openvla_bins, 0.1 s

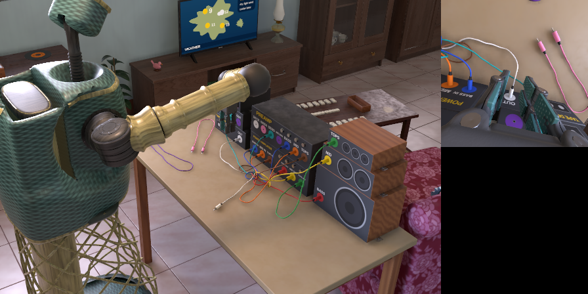R 32 -90 2512, -1 86 51, -52 -44 73, 30. Base. Camera 1350, 1 -86 -52

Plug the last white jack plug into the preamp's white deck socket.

124 124 109 128 145 139 68 128 128 128
